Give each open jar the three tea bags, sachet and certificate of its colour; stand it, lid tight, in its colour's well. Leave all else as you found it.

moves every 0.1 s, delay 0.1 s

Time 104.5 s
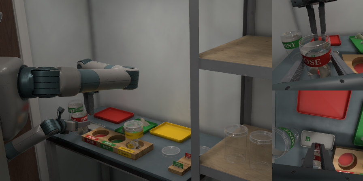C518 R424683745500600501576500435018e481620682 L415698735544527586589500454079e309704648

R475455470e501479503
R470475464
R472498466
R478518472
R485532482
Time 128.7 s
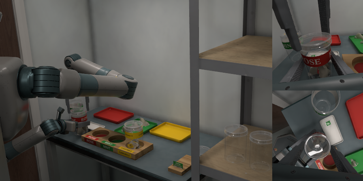C518 R412681730500600499599500513086e476636681 L415698735544527586589500454079e309704649

R499504500501554500500
R499503500501554500500
R499503500501553500500
R498503500501550499500
R499504500501546499500
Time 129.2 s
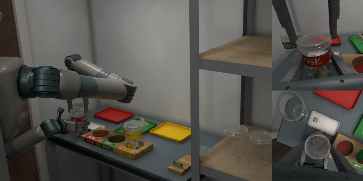C518 R412682730499600499580500440086e475640680 L415698735545527585589500454079e308704649

R499504500501541499500
R499504500501537500500
R499503500500533500500
R500504500500529500500
R500504500500525500500
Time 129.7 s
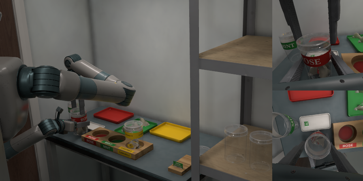C518 R412682730500600500550500414087e474643680 L415698735548527584587500450079e306704651

R499503500500520500500
hold
hold
hold
hold
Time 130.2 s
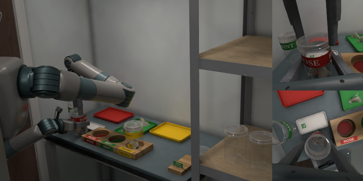C518 R412682730500600500540500408086e473644680 L415698735549527582586500449079e305704651

R499502501501504500500e503495500 L498500500500496500527
R499500501501500500500e507487501 L497500499499499500500
R499500500501496500500e507488500
Re505491500 L497499499
L494498492
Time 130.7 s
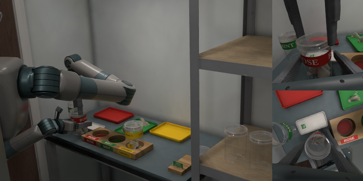C518 R412682730500600500539500408086e475640680 L415699735549528583586500449106e305704651

L489497483501498500500
L483495471501498500500
R499498500 L479493462501497500500
R499487500e505484503 L476492458500497500500
R500475499e509468506 L476493458500497500500
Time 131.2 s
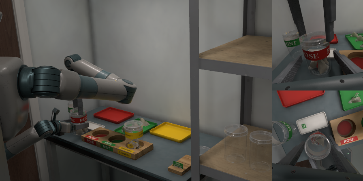C518 R412681730500600500540500408086e475639680 L409697724546528584588500452106e301707642

R504467495e514459504 L480494465500497499500
R510468490e519458497 L485495473
R524477480e531455482 L490496484
R537488471e540463466 L495498492501499500500
R548495462e545473452
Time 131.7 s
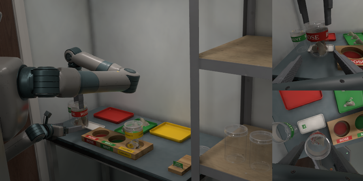C518 R417671727500600501540501408086e485622677 L403695715545527585589499454106e298708634

R553498458e544483444 L498499499
R552498459 L493498507500496500500
R546499463 L486496517500491500500
R534502472 L480495531500485500500
R522506481 L477494544500482500500
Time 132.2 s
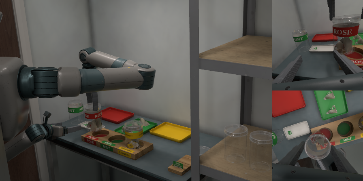C518 R438671711499600501540501408086e501617655 L400695719537527589592500461106e300708633

R511506490 L480496554500483500500
L487499559500486500500
L497501560500491500500e517487546
L504503557e513485551
L507503548e509486545
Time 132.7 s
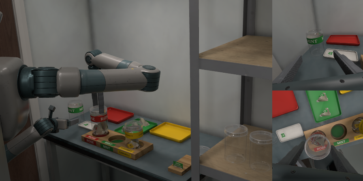C518 R441673709500600500540501408086e503617652 L396695741521527594597500478106e308705646

L506503537500499500500e508490531
L504501522e506493519
R499498498
hold
hold
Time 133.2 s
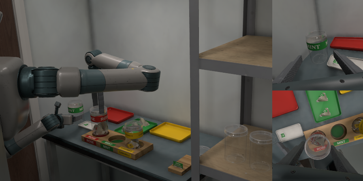C518 R441673709500600500540501408086e503617652 L398696751520527594598500479106e310702654

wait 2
R499500498
R499502497
R499504496
R499505497
R499506498
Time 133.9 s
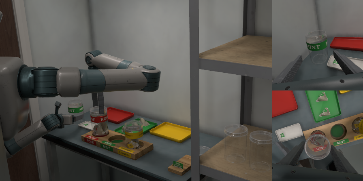C518 R441674708500600500540501408086e503617651 L398696751521527594598500479106e310702654

R499506499
R498506499
R498505499
R498505499
R499506499
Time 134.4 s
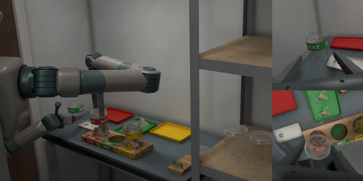C518 R441677708500600500540501408086e503619651 L398696751521527594598500479106e310702654

R499506499
R499506499
R499506499
R499506499
R499505499
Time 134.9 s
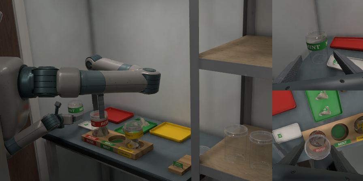C518 R441680708500600500540501408086e503620650 L398696751521527594598500479106e310702654

R499499499
hold
hold
hold
hold
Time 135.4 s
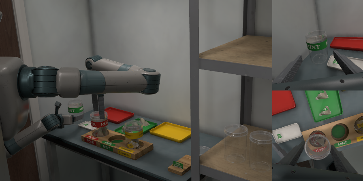C518 R441680708500600500540500408086e503620650 L398696751521527594598500479106e310702654

hold
R499499499500500500513 L501500508
L504501518e502492522
L506502528e501486535
R499497500 L508503535
R499486500 L508504537
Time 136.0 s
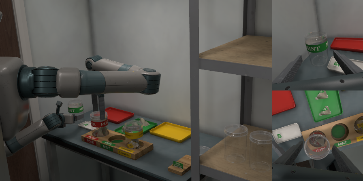C518 R442680708499600500540500408099e503620650 L400696757520527594598500479106e311699662

R502475501500502500500 L508503537
R512469506500506500500 L507503532
R525471513500512500460 L506502525
R542480522500519500460 L503501516
R556490530500526499460 L501499508500500500460
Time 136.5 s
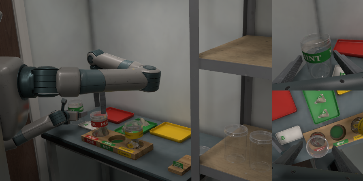C518 R446671711499600500533500406076e504616649 L402698771520527594598500479106e314694670

R564503534500531499481 L500499503500500500460
R565516535500534499500 L499499500500500500476
R560534531500535499500
R552550527500535499500
R544558522500533499500e496517503
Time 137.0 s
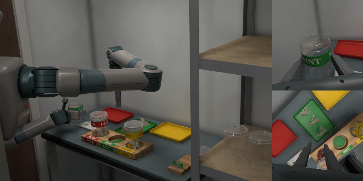C518 R470676725499600499490499401041e504618648 L403698772520527594598500479079e314694670

R537559519501530499500 L499497499
R528549514501524499500 L499488498500502500500
R520537510501517499500 L500478496500504500500
R511522506501510499500 L502476488500506500500
L505480477500507500500
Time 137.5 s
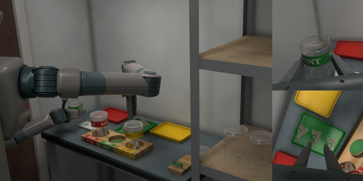C518 R484697732499600499455499411041e503624649 L403694771523528593597500475079e312693672

L507487463500507500500
L509493452500508500500
L511497445501509499500
L512498442501509499500
L511499441500509500500
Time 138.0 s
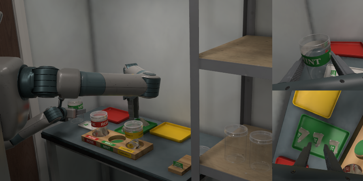C518 R484698732499600500454500411041e503624649 L407691756533527590594500466079e308698665

L511499443500509500500
L509500450500508500500
L508503458500507500500
L505508471
L503514483
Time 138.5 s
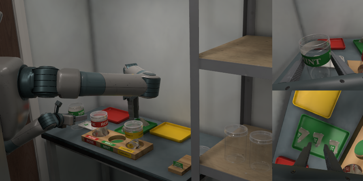C518 R484698732500600500454500411041e503624649 L411691736542527586590500456079e305702658

L501518492
L500518496500501500500
L499513498
hold
hold
